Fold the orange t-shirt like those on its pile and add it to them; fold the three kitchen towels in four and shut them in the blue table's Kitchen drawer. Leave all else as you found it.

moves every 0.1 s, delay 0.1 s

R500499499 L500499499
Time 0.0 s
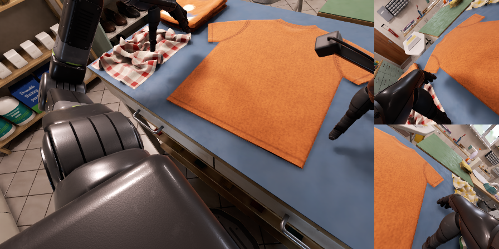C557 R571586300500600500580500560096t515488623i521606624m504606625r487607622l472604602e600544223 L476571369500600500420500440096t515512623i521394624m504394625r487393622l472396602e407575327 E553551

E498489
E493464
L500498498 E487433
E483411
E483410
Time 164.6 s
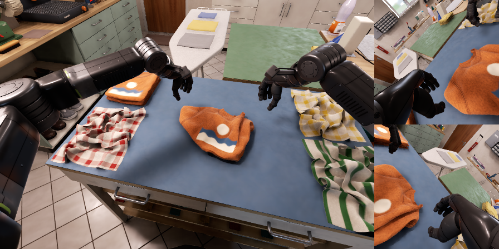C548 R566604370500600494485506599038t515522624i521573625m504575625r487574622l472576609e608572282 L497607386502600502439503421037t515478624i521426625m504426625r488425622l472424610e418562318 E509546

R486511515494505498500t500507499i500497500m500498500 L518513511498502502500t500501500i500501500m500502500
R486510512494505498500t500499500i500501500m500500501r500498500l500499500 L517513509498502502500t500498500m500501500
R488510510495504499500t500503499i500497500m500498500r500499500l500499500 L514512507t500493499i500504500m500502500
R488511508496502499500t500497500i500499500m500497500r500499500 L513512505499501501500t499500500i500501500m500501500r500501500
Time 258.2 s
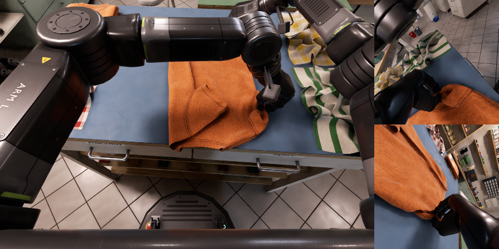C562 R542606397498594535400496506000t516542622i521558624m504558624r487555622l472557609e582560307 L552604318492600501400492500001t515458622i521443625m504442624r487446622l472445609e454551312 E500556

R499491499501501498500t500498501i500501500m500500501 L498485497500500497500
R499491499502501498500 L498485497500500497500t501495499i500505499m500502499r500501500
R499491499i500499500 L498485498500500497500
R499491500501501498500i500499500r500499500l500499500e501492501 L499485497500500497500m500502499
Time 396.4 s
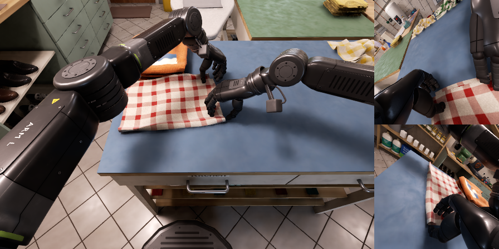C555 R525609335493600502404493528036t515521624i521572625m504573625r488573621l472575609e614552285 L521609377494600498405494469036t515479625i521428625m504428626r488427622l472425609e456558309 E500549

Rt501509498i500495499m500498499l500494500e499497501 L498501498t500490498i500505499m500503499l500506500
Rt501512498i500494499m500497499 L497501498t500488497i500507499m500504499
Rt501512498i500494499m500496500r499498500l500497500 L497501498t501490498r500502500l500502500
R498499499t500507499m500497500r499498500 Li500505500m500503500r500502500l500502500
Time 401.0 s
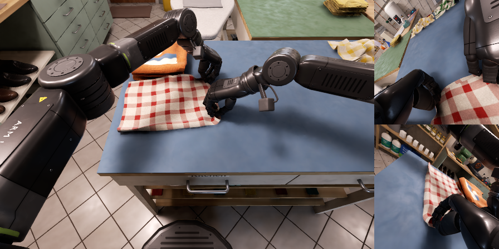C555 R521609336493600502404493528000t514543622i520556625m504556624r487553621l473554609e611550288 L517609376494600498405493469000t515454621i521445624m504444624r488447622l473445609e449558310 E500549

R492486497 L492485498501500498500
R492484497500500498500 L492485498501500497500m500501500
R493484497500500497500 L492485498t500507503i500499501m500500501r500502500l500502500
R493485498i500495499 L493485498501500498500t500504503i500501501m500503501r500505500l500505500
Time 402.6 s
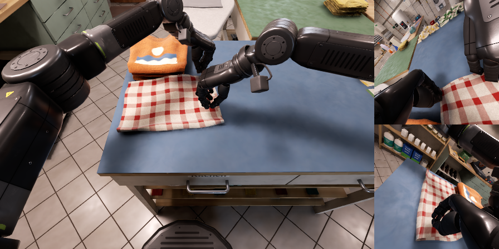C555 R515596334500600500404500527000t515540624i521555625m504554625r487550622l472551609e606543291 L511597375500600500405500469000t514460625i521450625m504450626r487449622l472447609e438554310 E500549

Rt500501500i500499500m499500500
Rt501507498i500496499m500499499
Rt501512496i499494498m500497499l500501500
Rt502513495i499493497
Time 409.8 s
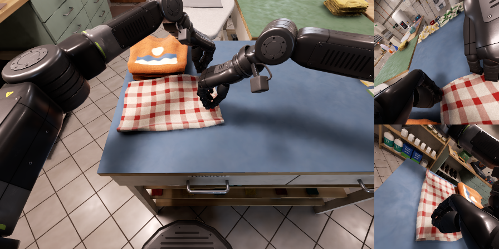C555 R515596334500600500404500527000t515542624i521552625m504551625r487551621l472553609e606543291 L511597375500600500405500469000t514460625i521450625m504450626r487449622l472447609e438554310 E500549

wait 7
R501499498500503500500r500501500 L501499499m500499500r500499500l500499500
R503499496500506500500t501500500i500499500m500502500r500502500l500502500 L503499499t500498499i500498501
R505499496501508500500t500493500i500505500m500507500r500508500l500506500 L505499499t500504499i500492500m500493500r500493500l500494500
R506499496501508500500t500496501i500502500m500504501r500504500l500504500 L505499498t501499499i500497500m500498500r500498500l500498500
R505500496500508500500t500492501i500507500m500507501r500508500l500507500 L505500498t501505500i500494500m500494500r500494500l500494500
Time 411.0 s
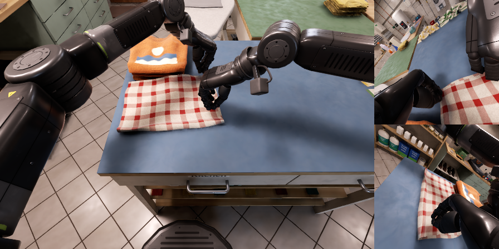C555 R517596333500600500406500535000t515539624i521554625m504555625r487555621l472557609e608542289 L512597375500600500405500469000t514461625i521447626m504446625r487446622l472444609e440554310 E500549

R504501496500509500500t500497500i500503500m500502500r500502500l500503500 L504500499t500502500i500498500m500498500r500498500l500498500
R504501497500509500500t500493500i500508500m500507500r500507500l500508500 L504501499t500507500i500493500m500492500r500492500l500493500
R504500497501508500500t500499500i500501500m500501500r500501500l500501500 L503501499t500501500i500498500m500498500r500498500l500498500
R504501497501508500500t500494500i500506500m500506500r500506500l500506500 L503501498t500506500i500494500m500494500r500494500l500494500
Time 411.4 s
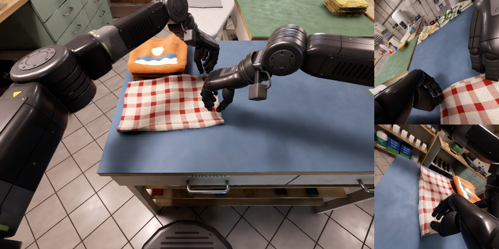C555 R519597333499600500411499545013t514533625i521561625m504561625r487561621l472563609e611541287 L514597375500600500405500469009t515465624i521441626m504441625r487440622l472439609e441555310 E500549

R503502496500508500500t501498500i500501500m500501500r500501500l500501500 L503501499500500501500t500502500i500498500m500499500r500499500l500498500
R503502497500508500500t501493500i500507500m500507500r500507500l500507500 L503501499t500507500i500493500m500493500r500493500l500493500
R502502497500508500500t500499500i500501500m500501500r500501500l500501500 L502502499t500501500i500499500m500499500r500499500l500499500
R502502498501508500500t500494500i500506500m500506500r500506500l500506500e501496498 L501502499t500506500i500494500m500494500r500494500l500494500
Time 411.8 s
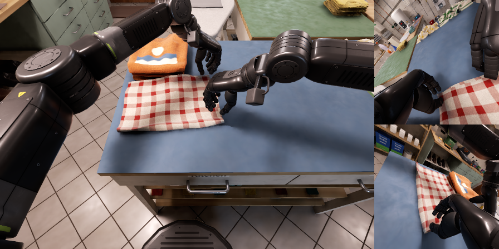C555 R520598332499600501416499555022t515528625i521565625m504565625r487566621l472568609e612541286 L516598375499600500405499469019t515470625i521436626m504436625r487435622l472433609e443555311 E500549

R501502498501509500500t500499500i500501500m500501500r500501500l500501500 L501503499t500502500i500499500m500499500r500499500l500499500
R501502498501508500500t500493500i500507500m500507500r500507500l500507500 L501502499t500507500i500493500m500493500r500493500l500493500
R501503498500508500500t500499500i500501500m500501500r500501500l500501500 L500503498t500501500i500499500m500499500r500499500l500499500
R500504498500508500500t500494500i500506500m500506500r500506500l500506500 L500503499t500506500i500494500m500494500r500494500l501494500
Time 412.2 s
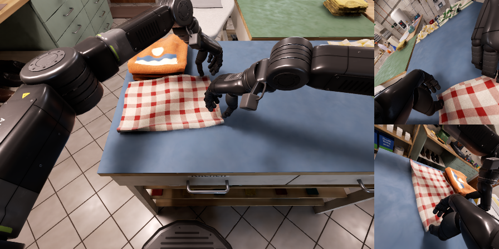C555 R521600331499600501423498564031t515524625i521570625m504570625r487571622l472573609e612541285 L517600375499600500405499469028t515475625i521431626m504431625r487431622l472429609e444556311 E500549

R500504499500508500500t500493500i500507500m500507500r500506500l500507500 L500504499t500508500i500492500m500492500r500492500l501492500
R499505499500505500500 L500505499
R499507499 L499507498
R499511498m500501500 L499510498
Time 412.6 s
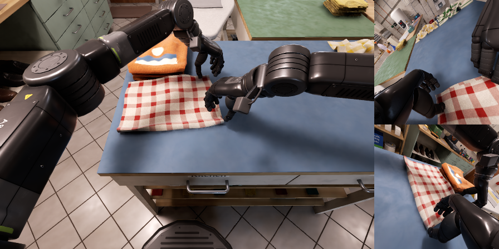C555 R522602331499600501429498570045t515517625i521577626m504577626r487577622l472580609e612542286 L517602375499600500405499469044t514482625i522424626m504423626r487423622l473421609e444557310 E500549

R499513498r500501500 L499512499
R499514498 L499513499
R499512499 L499512499
R499510499 L499509499
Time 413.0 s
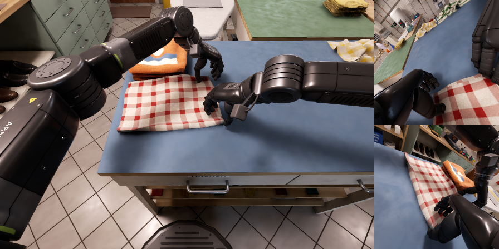C555 R522607331499600501429498570046t515516625i521578626m504578626r487578622l472580609e612545286 L517607375499600499405499469045t514483625i522423626m504423626r487422622l473420609e445560310 E500549

R499506500 L499506499
R499503499
L499502498
L499502499t501501500
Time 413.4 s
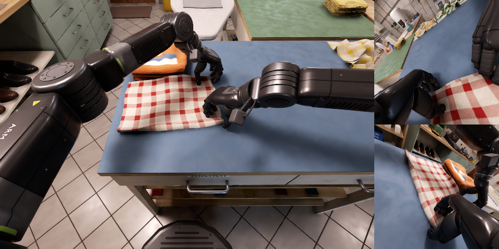C555 R522609331499600502429498570046t515516625i521578625m504577625r487578622l472580609e612546287 L517609375499600500405499469045t514483624i521423626m504423626r487422622l473420609e445561310 E500549

Rt500501500r500498500l500498500 Lt501499500i499502500m500502500r500502500l500501500
Rt501505499i500497500m500499500r500494500l500494500
Rt501510499i500495500m500498500 Lt502498500
Rt501511498i500494499m500497499 L498502499t501497500i500502500r500504500l500504500
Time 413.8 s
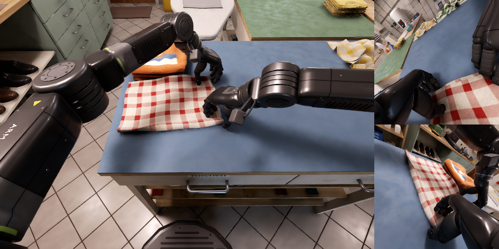C555 R521609332499600502429498570043t515519624i521576626m504577625r487574622l472576609e612546287 L517609375499600500405499469045t514484624i521424626m504424626r487424622l473421609e445561310 E500549

R499501500t501511498i500493499m500496500r500497500l501497500 Lt501493499i500504499m500502499r500506500l500507500
Rt500506499m500496500r500497500l501497500 Lt501488498i500506499m500503499
R499501500t500505499i500495499m500496500r500497500l500497500 L498502498t501486498i500507499m500503499r500504500
Rt500505499i500495499m500496500r500497500l500497500 L498502498t501491499m500503500l500502500
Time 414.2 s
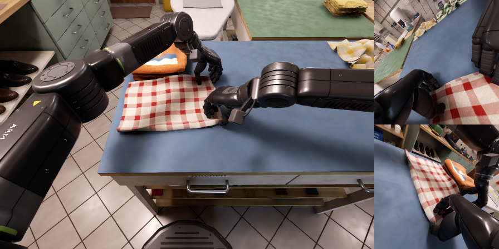C555 R521609332498600502429498570026t516530623i521571625m504573624r487570622l473572609e612546287 L517609375499600500405499469035t515477623i521428625m504427625r487429622l473428609e445561310 E500549

R499501500r500497500l500497500 L497502498t501491499i500506499m500503500r500503500l500503500
Rt500504500i500496500m500497500 L497501498i500506499m500504500r500503500l500503500
R498501500t500503500i500497500m500497500r500498500l500498500 L496501498t501492499i500507499r500503500l500503500
R498501500t500503500i500497500m500497500r500498500l500498500 L496501498i500507499m500504499r500503500l500503500
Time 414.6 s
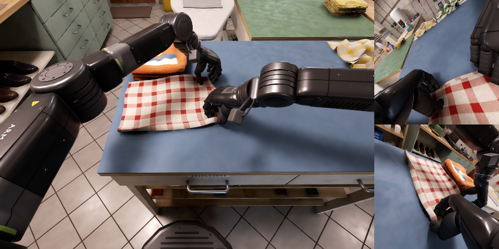C555 R521609332498600502429498570018t516535622i521566624m504570624r487567621l473569609e611546287 L517609375499600500405499469024t515470623i521431625m504430625r487433622l473431609e444561310 E500549

R498501501t500503499i500496499m500496500r500497500l500497500 L496501498t501494498i500507499r500503500l500503500
R498500501t500503499m500496500r500497500l500497500 L496501498t500495499m500503500r500503500l500503500
R498500501t499503499i500497500 L496501498t500496499i500503500m500503500r500503500l500503500
R498500500r500498500l500498500
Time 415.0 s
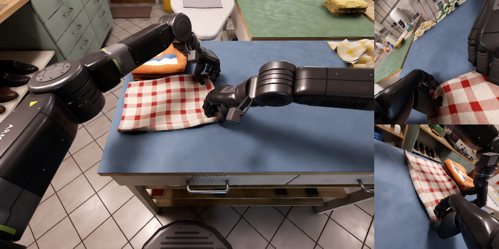C555 R520609333499600502429498570012t517537621i521563624m504566624r487564621l472566609e611546288 L516609374499600500405499469014t516464622i521437624m504434624r487436622l473434609e443561310 E500549

R498501500t500503500i499498500m500498500e496497503 L496501498t500497500i500503500m500502500r500502500l500502500
R498501501i499498500r500498500l500498500 L496501498t500497500i500503500m500502500r500502500l500502500
R497500501t500504499i500498499m500498500 Li500504499m500502500r500502500l500502500
Ri500498500m500498500r500498500l500498500 L496501499t500496499m500503500r500502500l500502500
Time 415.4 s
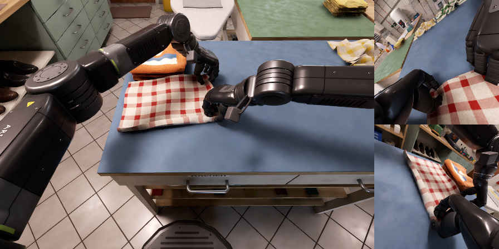C555 R520609333499600502429498570009t516538622i520561624m504564624r487562621l472564609e610545289 L515609374499600500405499469009t516462622i521439624m504437624r487439622l473437609e441561310 E500549

R498500501t500504499i500498500 L496501499i500504499r500502500l500502500
R498500501 L496501498l500502500
R498500501i500498500m501499501r500499500l500499500 L496501498m500501500r500502500
R498500500i500498500m501498501r500498500l500498500 Lt500497500i499503500m500501500l500501500
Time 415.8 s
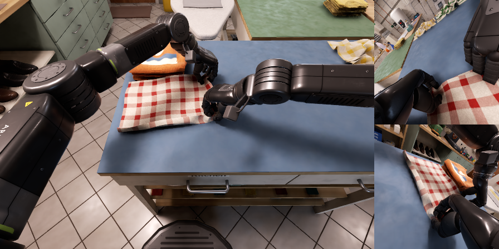C555 R519609334499600502429498570005t516540621i521559624m504562624r487560621l472562609e609545289 L514609374499600500405499469005t516460621i521441624m504439624r487441622l473439609e440561310 E500549

R498500500t500503499 L497501499l500501500
Rt500504499i500497499m500499500 Lt500498500i500502500m500501500r500501500l500501500
Rm500499500r500499500l500499500 Lt500497499i500503499m500502500r500502500l500502500
Rr500499500 Lt500497499i500504499l500502500
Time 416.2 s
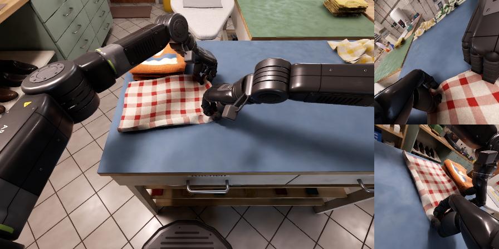C555 R519609334499600502429498570003t516540622i521558624m504560624r487558621l472560609e609545290 L514609374499600500405499469002t516459622i521443624m504440624r487444622l472441609e440561310 E500549

R499501500t500504499l500499500 L498500498m500502500
Rm500499500r500499500 L497500498t500496499l500501500
Rt500505499 Lm500502499r500501500l500501500
Ri500497500l500499500 Li500504499
Rm500499500 Lm500502499
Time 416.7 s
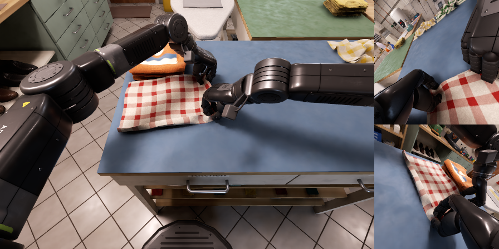C555 R519609334499600502429498570003t516541622i521558624m504559624r487557621l472559609e609545290 L513609374499600500405499469002t516459622i521443624m504441624r487445622l472443609e440561310 E500549

Ri500496499r500499500
R499501499t500506498m500498500l500499500 Lm500502500
Ri500496499r500498500
Rr500499500 Lt500495499r500501500l500501500
R499501499 Li500505499m500502499
Rl500499500
Rr500499500 Lt500495498m500503499r500501500l500501500
Rm500499500 Lt500494498i499506498
hold
Ri499496499
R498497498t500507498 L497498499
R495492498 L494492499
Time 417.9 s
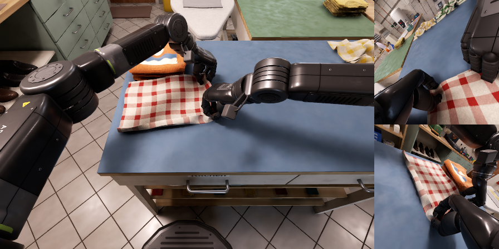C555 R518609335499600502429498570001t516541622i521557625m504558624r487554622l472557609e609545290 L513609374499600500405499469001t516459622i521443625m504442625r487447622l472445609e439561310 E500549

R492486498i500495499m500498500 L492486499e493490501
R490482497r500499500l500499500 L492481499m500503499r500501500
R491481496500500499500t500506498i500494498 L491481499
R491482497i500494498l501498500 L492481498500500499500l500501500
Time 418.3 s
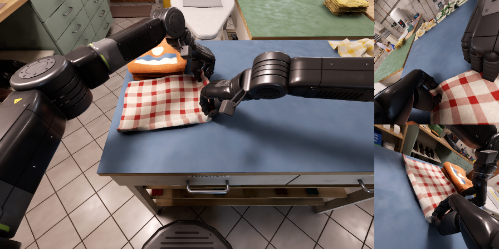C555 R516604333499600501429498570000t516543622i521557625m504556624r487554622l472556609e607542290 L511604373499600500405499469001t516459622i521443625m504443625r487447622l472445609e436557310 E500549

R492482498m500499500r500499500 L492482499i500506498
R491482498499500500500 L492482499
R492482497t500507498m500498499 L492483499
R492483497 L492483499500500499500
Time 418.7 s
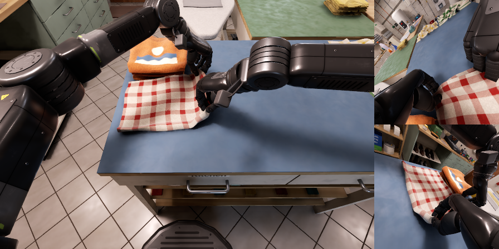C555 R513597333500600501429499570000t516543622i521557625m504556625r487553622l473554609e605538292 L508597373499600500405499469001t516459623i521443625m504443625r487448622l472446609e434555310 E500549

R493486497i500493498e494489502 L493486499
R495492498500500499500r500499500e495491502 L496491499
Re498496501
Rl500499500
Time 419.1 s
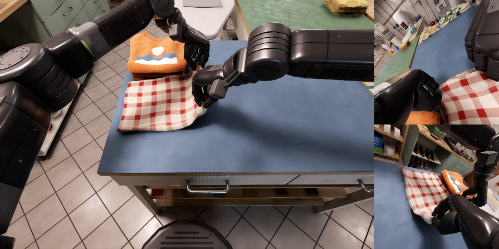C555 R511593332500600500429500570000t516543623i522557625m504555624r487552622l473554609e603535292 L506593373500600500405500469001t516459623i521444625m504443625r487448622l472446609e432553310 E500549

Rm500498500
R500499499
Rt501508497 L499499499
L499499499501500500500
Ri499492497r500499500
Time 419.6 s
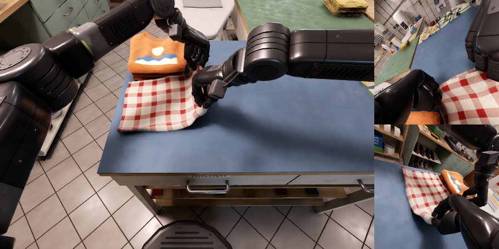C555 R511593332500600500429500570000t516543623i522557625m504555625r487552622l473553609e603536292 L506593373500600500405500469000t516459623i521444625m504443625r487448622l472446609e432554310 E500549

hold
hold
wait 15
R490492498 L491491498
R482484497 L482484498
